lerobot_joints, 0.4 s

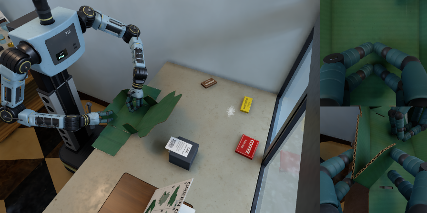R joints -18 26 -10 115 75 -61 -9, 363 -79 48, 24 83 -50, 90 0 44, 45, tips 18 -30 131, 19 31 131, -19 30 131, -19 -30 131. L joints 54 38 -80 92 81 -55 47, 454 46 27, 1 -50 -87, -100 -1 -1, 0, tips 19 6 131, 19 -7 130, -19 -8 130, -19 7 130. Torso joints 794. Base. Camera 1007 -689 1024, -31 61 -73, 89 46 0
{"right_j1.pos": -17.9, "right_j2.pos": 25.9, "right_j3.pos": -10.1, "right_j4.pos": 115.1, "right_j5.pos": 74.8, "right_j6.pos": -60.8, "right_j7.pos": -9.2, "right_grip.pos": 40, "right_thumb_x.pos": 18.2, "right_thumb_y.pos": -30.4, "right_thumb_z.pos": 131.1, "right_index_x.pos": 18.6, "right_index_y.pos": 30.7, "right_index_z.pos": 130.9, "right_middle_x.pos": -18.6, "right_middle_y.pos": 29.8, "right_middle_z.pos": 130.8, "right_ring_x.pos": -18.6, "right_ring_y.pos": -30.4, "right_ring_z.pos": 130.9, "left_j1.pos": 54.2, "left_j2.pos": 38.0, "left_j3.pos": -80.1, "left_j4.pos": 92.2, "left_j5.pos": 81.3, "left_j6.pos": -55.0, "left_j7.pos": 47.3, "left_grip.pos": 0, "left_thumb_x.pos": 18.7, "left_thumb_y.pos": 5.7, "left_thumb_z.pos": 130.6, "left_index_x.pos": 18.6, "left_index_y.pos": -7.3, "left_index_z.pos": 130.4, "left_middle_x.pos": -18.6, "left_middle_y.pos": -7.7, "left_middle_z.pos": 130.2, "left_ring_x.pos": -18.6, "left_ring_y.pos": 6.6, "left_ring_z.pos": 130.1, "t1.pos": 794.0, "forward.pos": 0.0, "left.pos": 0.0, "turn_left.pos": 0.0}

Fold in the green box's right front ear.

{"right_j1.pos": -17.6, "right_j2.pos": 25.2, "right_j3.pos": -11.3, "right_j4.pos": 114.9, "right_j5.pos": 73.8, "right_j6.pos": -59.9, "right_j7.pos": -10.1, "right_grip.pos": 19, "right_thumb_x.pos": 18.2, "right_thumb_y.pos": -18.9, "right_thumb_z.pos": 128.7, "right_index_x.pos": 18.6, "right_index_y.pos": 17.0, "right_index_z.pos": 128.5, "right_middle_x.pos": -18.6, "right_middle_y.pos": 15.9, "right_middle_z.pos": 128.2, "right_ring_x.pos": -18.6, "right_ring_y.pos": -16.5, "right_ring_z.pos": 128.2, "left_j1.pos": 53.2, "left_j2.pos": 37.5, "left_j3.pos": -80.3, "left_j4.pos": 90.5, "left_j5.pos": 81.9, "left_j6.pos": -54.2, "left_j7.pos": 45.6, "left_grip.pos": 0, "left_thumb_x.pos": 18.7, "left_thumb_y.pos": 3.7, "left_thumb_z.pos": 129.7, "left_index_x.pos": 18.6, "left_index_y.pos": -3.7, "left_index_z.pos": 129.4, "left_middle_x.pos": -18.6, "left_middle_y.pos": -2.8, "left_middle_z.pos": 129.1, "left_ring_x.pos": -18.6, "left_ring_y.pos": 1.1, "left_ring_z.pos": 129.0, "t1.pos": 793.0, "forward.pos": 0.1, "left.pos": 0.1, "turn_left.pos": 0.0}
